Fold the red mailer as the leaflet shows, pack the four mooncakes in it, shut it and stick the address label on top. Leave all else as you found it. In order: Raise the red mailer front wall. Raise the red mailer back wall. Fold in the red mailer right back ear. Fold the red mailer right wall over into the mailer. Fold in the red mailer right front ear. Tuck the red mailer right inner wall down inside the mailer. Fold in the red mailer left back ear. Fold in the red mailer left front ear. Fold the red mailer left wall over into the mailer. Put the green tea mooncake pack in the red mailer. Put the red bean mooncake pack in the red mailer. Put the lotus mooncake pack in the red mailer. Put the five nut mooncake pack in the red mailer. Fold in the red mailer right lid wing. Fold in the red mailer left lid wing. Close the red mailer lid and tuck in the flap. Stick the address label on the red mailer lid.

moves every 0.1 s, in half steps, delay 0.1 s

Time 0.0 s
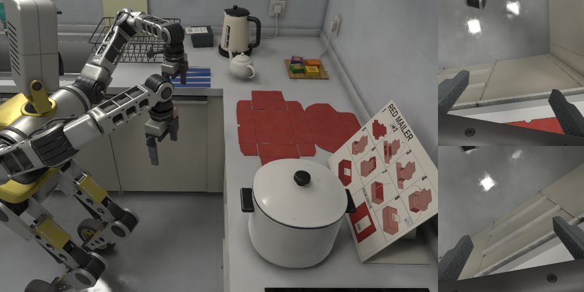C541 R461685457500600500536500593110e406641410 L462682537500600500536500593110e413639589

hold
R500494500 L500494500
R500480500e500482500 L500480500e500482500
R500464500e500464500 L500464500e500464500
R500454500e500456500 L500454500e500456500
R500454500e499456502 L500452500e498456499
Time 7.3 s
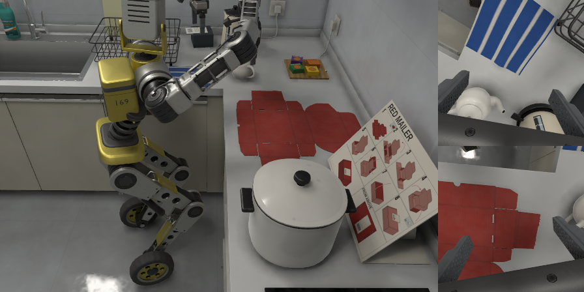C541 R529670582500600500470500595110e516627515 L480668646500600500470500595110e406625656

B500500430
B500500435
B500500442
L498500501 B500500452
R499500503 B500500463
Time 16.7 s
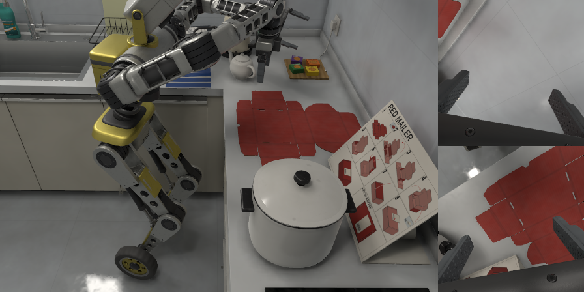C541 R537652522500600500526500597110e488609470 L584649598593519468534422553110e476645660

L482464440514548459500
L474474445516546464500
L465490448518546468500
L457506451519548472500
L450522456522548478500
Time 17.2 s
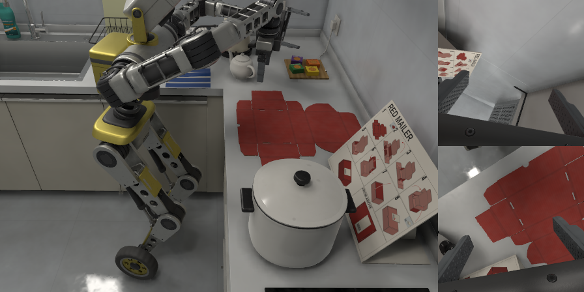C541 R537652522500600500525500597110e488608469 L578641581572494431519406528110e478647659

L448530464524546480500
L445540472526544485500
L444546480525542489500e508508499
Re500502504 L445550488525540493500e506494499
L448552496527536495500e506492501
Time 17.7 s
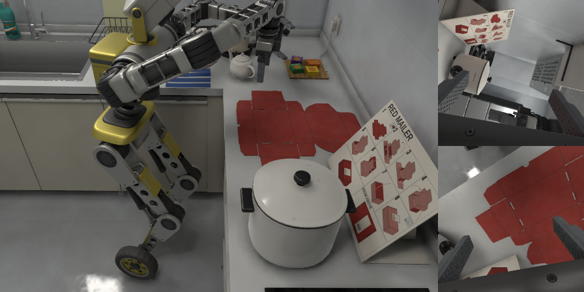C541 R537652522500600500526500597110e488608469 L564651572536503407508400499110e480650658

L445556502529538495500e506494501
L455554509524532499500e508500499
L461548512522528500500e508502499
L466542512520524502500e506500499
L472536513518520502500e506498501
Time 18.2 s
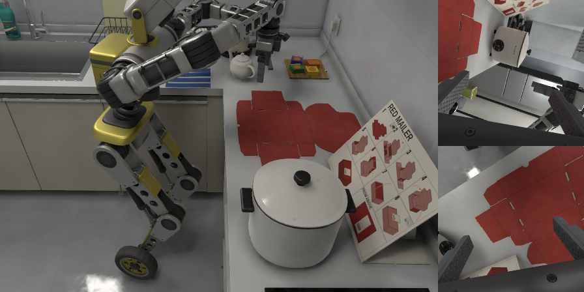C541 R537652522500600500526500597110e488608469 L551665573507525403501403475110e482649658

L476528514514516502500e504500500
L481520512510512501500e502500502
L487516509508508503500e502500502
L493508505506504503500e502500498
L498504502502502500500e504500500
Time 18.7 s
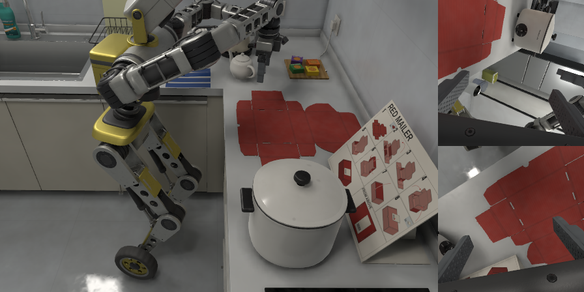C541 R537652522500600500526500597110e488609469 L545672577493536407498407464110e483649657

Le500498500
hold
hold
R503518506500510500460 L512518503500500500460
R507536513500522500460 L523538509500500500460
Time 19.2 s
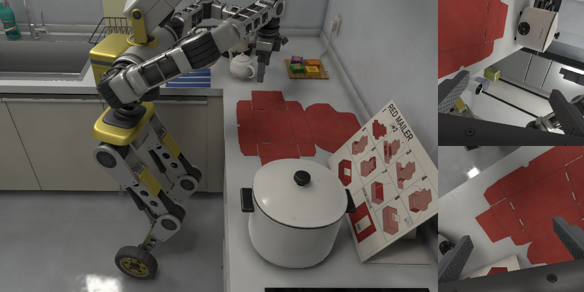C541 R537652522500600500526500597110e488608470 L544672577492537408498407463110e483648657

R510550517500530500460 L529552511500500500460
R512554519500534500461 L531554511500500500460
R512558519500536500500 L525548509
R512560519500538500500 L519536506
R512558519500538500500 L512518503
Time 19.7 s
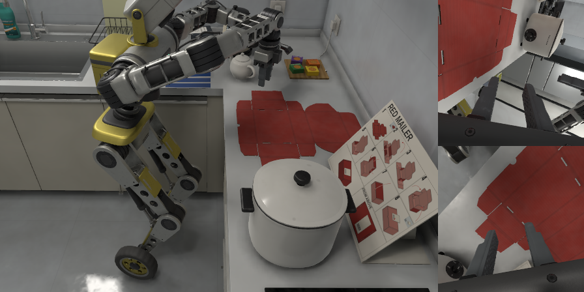C541 R540666526500600500551500586038e491613473 L552685580492537407498407463034e489652654

R512558521500536500500
R512558521500536498500
R512558519500536498500
R512558519502536500500
R512558521500536500500 L500500500
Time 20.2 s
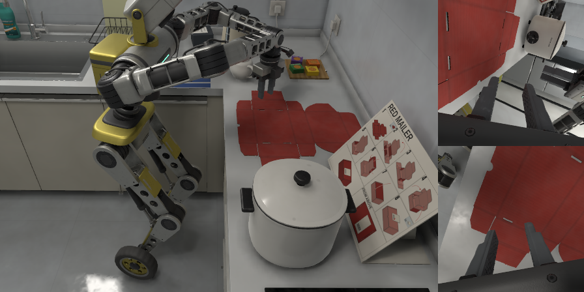C541 R543682532500600500578500562038e495620478 L553687580492537408498407463034e490653653

R512558519500536500500
R512558519500536500500
R512558519500538498500
R512558521500538498500
R512556519500536500500
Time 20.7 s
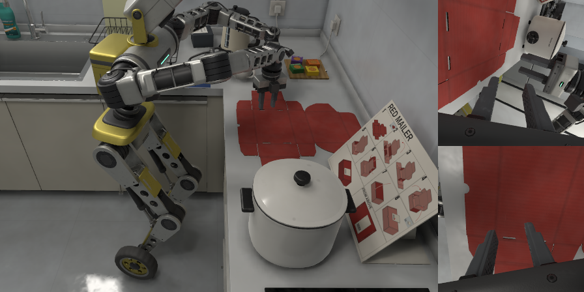C541 R546698537500600500595500531038e498630486 L553687580492537408498407463034e490653653

R510554519500532500500
R508544517500526500500
R507530511500520500500
R504516504
R502504502500502498500
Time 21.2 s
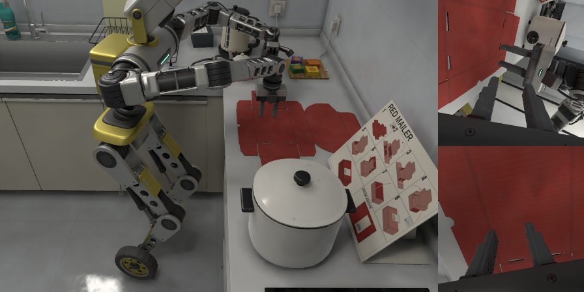C541 R549711542499600500600501503038e498639493 L553687580492537408498407463034e490653653

R500500500
R500500500500500500500
hold
R500500500
R500504500
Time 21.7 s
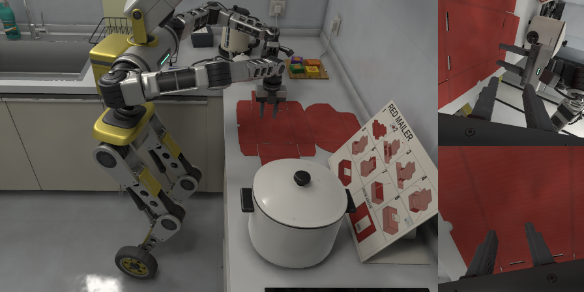C541 R549712542500600500600500502038e498639494 L553687580492537408498407463034e490653653

R502522498
R502544498500502500500
R502550498
R502544500e502538504
R502536500e500536500 Le500496500
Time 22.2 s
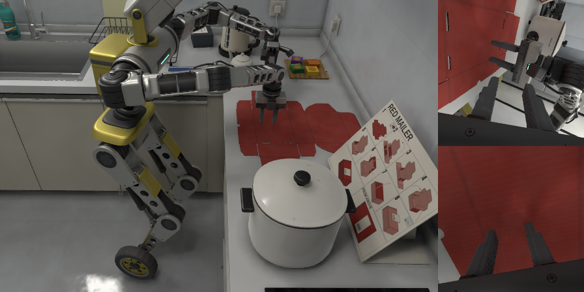C541 R549720542500600500600500501038e499644495 L553687580492537408498407463034e490653653

R500526500e500528500
R500512500
R500512500
hold
hold
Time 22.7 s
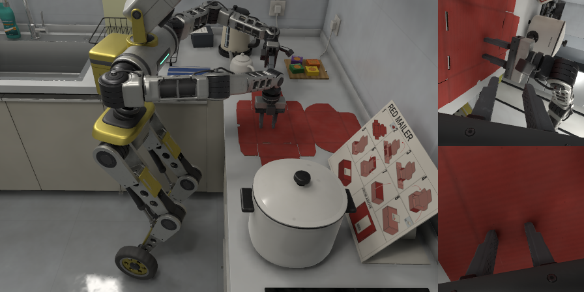C541 R550724542500600500600500501038e499650495 L553687580492537408498407463034e490652653

R478514500
R454514499
R436516499500500502500 L500500500
R430516500
R430516500
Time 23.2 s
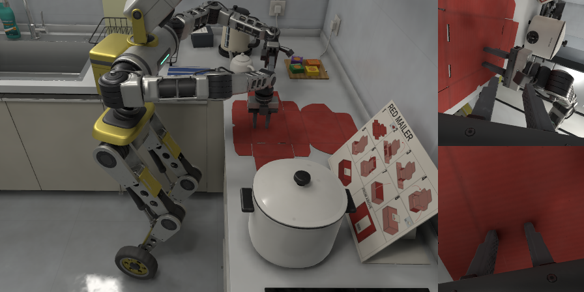C541 R542724541501600500600499501037e500646488 L553687580492537408498407463034e490652653

R428516500
R430516498
R430516498
R434516499
R442516498e498486496
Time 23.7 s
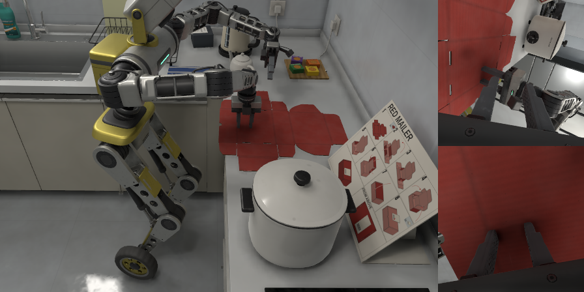C541 R526724542501600500600499501037e500640481 L553687580492537408498407463034e490652653

R458516497
hold
hold
hold
R482494496500500498500
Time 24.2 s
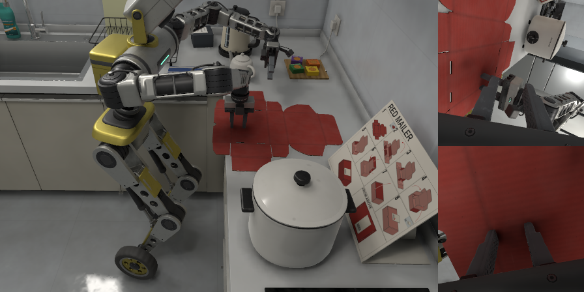C541 R521724541501600500600499501037e499637480 L553687580492537408498407463034e490652653

R472474495499500492500
R463468492498502480500
R445482488499504470500
R435490483500504466500
R431490483500504466500
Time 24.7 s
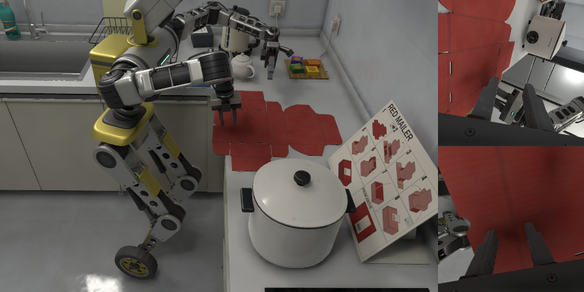C541 R510719539518598499598482499038e497626479 L553687580492537408498407463034e490652653

R433492483499504468500e491480529
R441498486499504468500e505520525
R467516490500502466500e515548530
R490532497500500466500e516564540
R508536501499500470500e514568534
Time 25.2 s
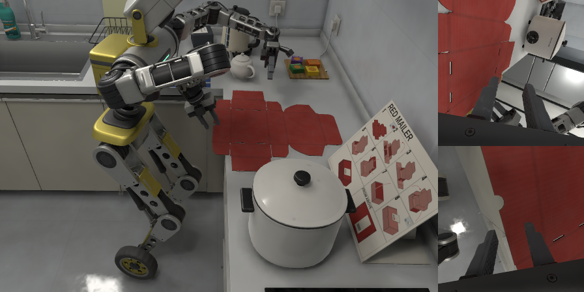C541 R496720535549587498587451498038e496624487 L553687580492537408498407463034e490652653

R518530500501500474500e510562521
R530518499500500482500e508546497
R536506500499500488500e506534483
R524500499e504518482
R508500499
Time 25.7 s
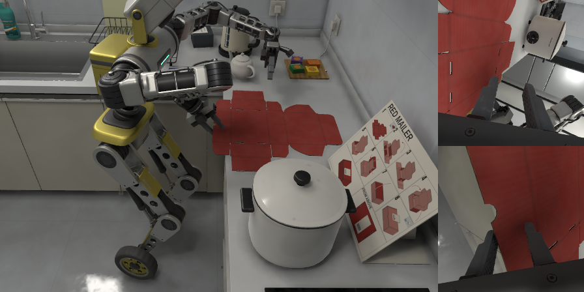C541 R503725536564577498577436498038e499638489 L553687580492537408498407463034e490652653

hold
hold
R500500500500500500462
hold
hold
hold
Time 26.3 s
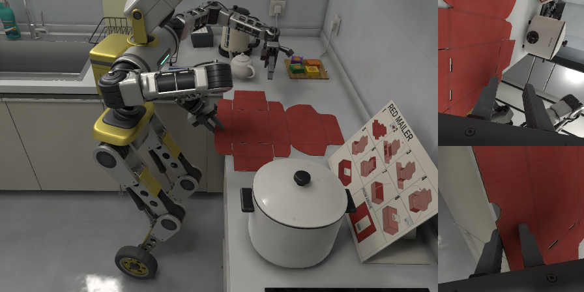C541 R503724536565576498576435498020e499639488 L553687580492537408498407463034e490652653

R500508498
R506490499e500502478
R512472499e503498458
R518460498500500516500e500480444
R518456498500500522500
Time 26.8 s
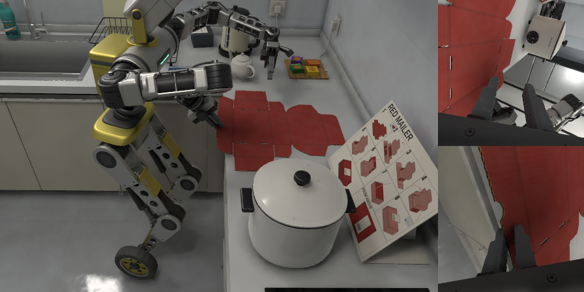C541 R504720536566575498575434498010e499638486 L553687580492537408498407463034e490652653

R512472497501500528500
R504490498501500530500
R504494496500500534500
R504494496500502538500
R507496495502502538500
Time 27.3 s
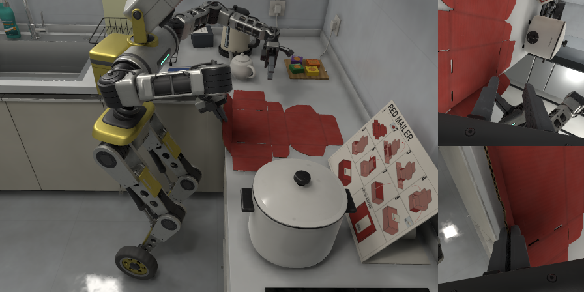C541 R508712535547588498588453498003e498632473 L553687580492537408498407463034e490652653

R507498495502502538500
R506498497500502538500
R506498497500500536500
R509500495500500536500
R509500495500502538500
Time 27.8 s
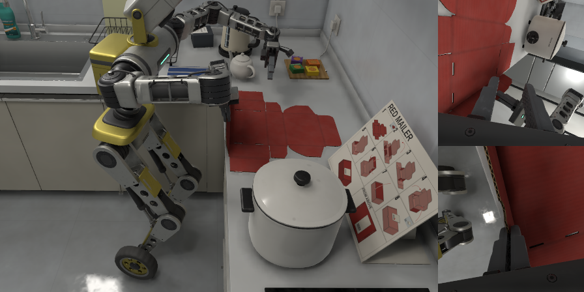C541 R510711534514599499599486497003e497635466 L553687580492537408498407463034e490652653

R507502495500502538500
R507502495500500536500
R508504497500500536500
R508506497500502536500
R507506495500502536500
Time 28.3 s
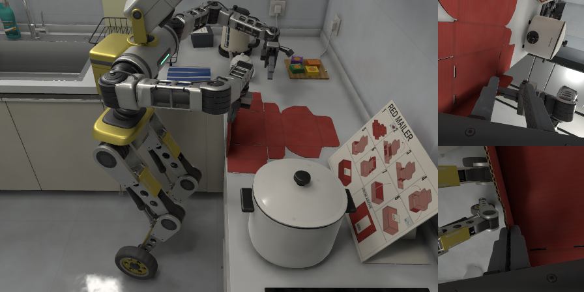C541 R512711533480598501598520496003e498643466 L553687580492537408498407463034e490652653

R507506495500500536500e507522533
R507508495502500536500
R506508497502502536500
R504510496500502536500
R504512496500502536500
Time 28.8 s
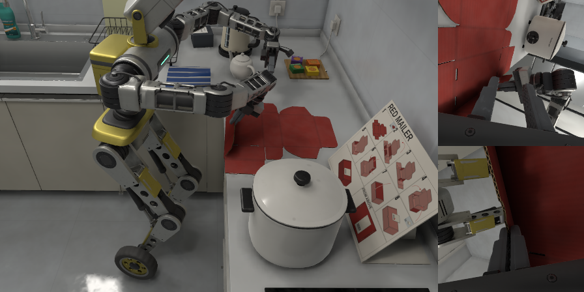C541 R514713532447585502585553496003e499651475 L553687580492537408498407463034e490653654

R502510496501500530500
R498508496502500522500
R492502495500500502500
R488496497498502484500
R482494496499502472500
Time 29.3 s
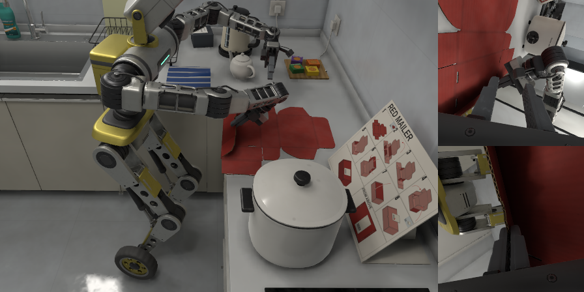C541 R514715531431572503572569497003e499658484 L553687580492537408498407463034e490653654

R480492496497500468500
R478492496497500468500
R476492495497500468500
R476494497497500468500
R478494498499500468500
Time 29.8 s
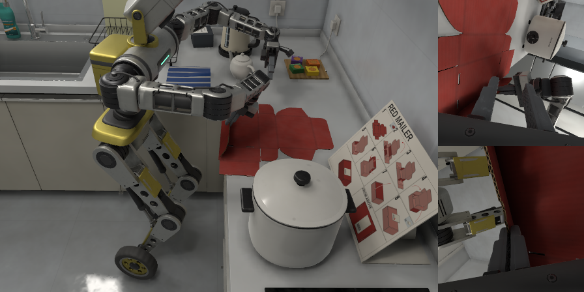C541 R509712530456590502590544495003e499648467 L553687580492537408498407463034e490653653

R482490498501500468500
R484486496507502469500
R486486497511502475500
R488488497510500481500
R492488497510500485500
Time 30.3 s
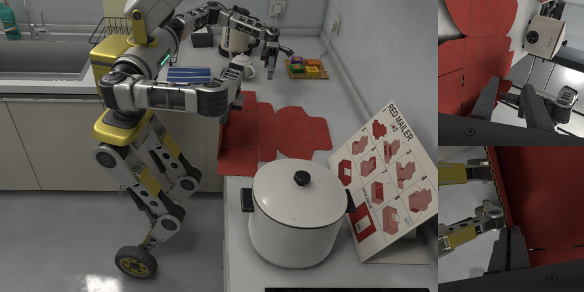C541 R504710529485599506599515495003e495639458 L553687580492537408498407463034e490653653

R492488495510502485500
R491484491514502481500
R491478487520502482500
R494474483527502489500
R496472479529502495500 L502502500
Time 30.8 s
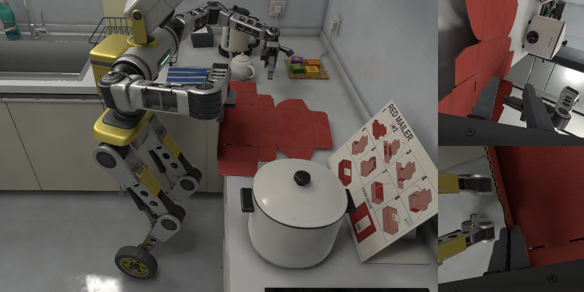C541 R502705527503598517600498495003e491635448 L553687580492537408498407463034e490653654

R498476480524502499500 L506508501
R500484484520500500500 L510514499
R501492492514500500500 L508512499
hold
hold
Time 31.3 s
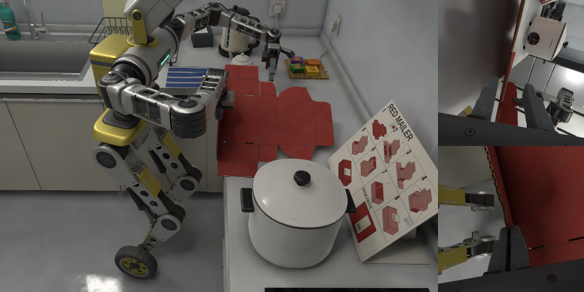C541 R501699522506593536600496493003e481637433 L555689580492537408498407463034e492653653

hold
L505514487498504502500
L509528469495506506500
L505532450497508506500
L501528438500512504500
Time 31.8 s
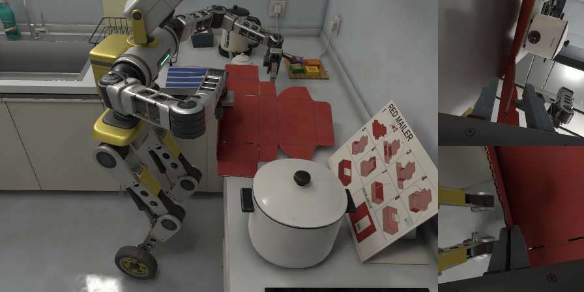C541 R501699522506593536600496493002e481638433 L556693575488535407499406465034e495655650

L495526433499516506500
L491524433499516508500
L492520443501514506500
L493516457502514504500e530506467
L497508475
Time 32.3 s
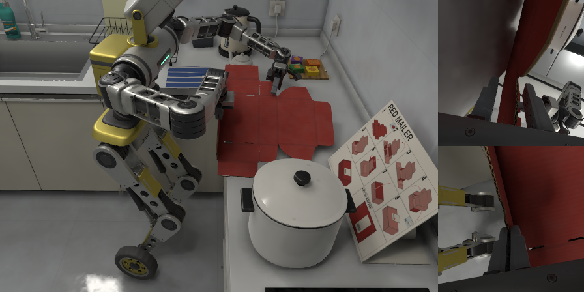C541 R501699522506593536600496493002e481638433 L554700559473534410500406465034e506661640

L499502492
hold
hold
L500500500500500500466
hold
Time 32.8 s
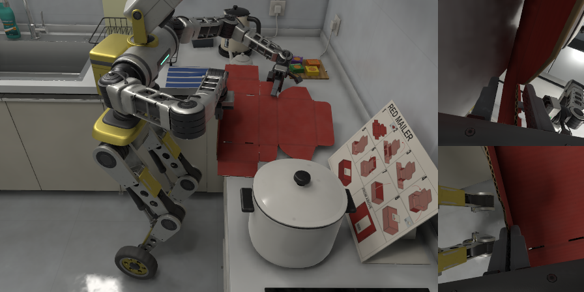C541 R501699522506593536600496493002e481637433 L554700557471534410499406465034e508661638

hold
hold
hold
R500500500 L502498500501504492500
L500494498500508482500
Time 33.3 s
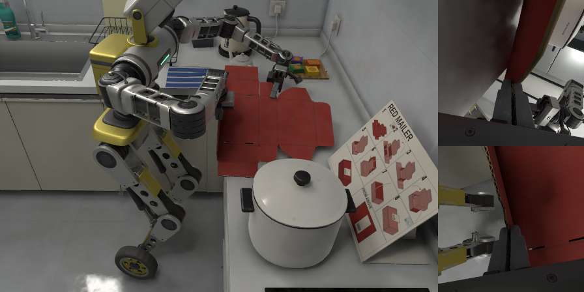C541 R501699522506593536600496493003e481638433 L554700556471534410499406465002e508661638

R498500500 L498490498501510474500
L498490498499512472500
R500502504 L500494500497512470500
R501506508498502502500 L502500502495514469500
R504506517496504502500 L506506505491518469500
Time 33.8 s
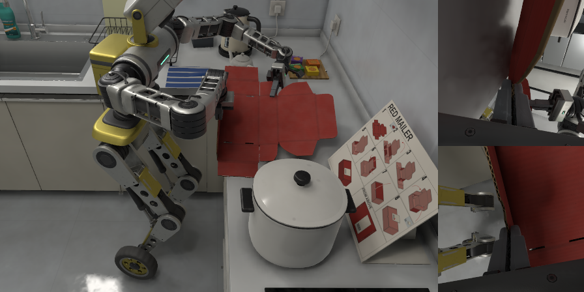C541 R501700523506593535600496493003e482638434 L553698556472539412474409468002e507660639

R506508521494508501500 L509510507490520467500
R508510523492508501500 L511512507490518467500
R510508521492508501500 L511512507489518469500
R510508521494508501500 L511512507489518469500
R510510521492508501500 L511512509487516468500
